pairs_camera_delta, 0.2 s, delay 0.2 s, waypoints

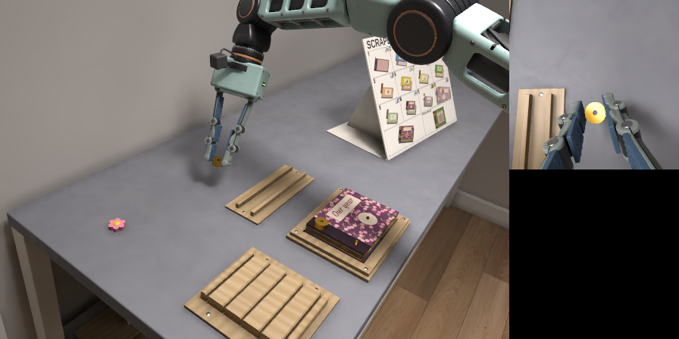R -69 -33 864, -28 95 13, -92 -31 26, 24. Camera 519, 11 -84 -53

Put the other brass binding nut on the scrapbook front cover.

position x=+32 y=+16 z=-19 rotation rx=+2.0 ry=-17.8 rz=-11.9 grip=-23
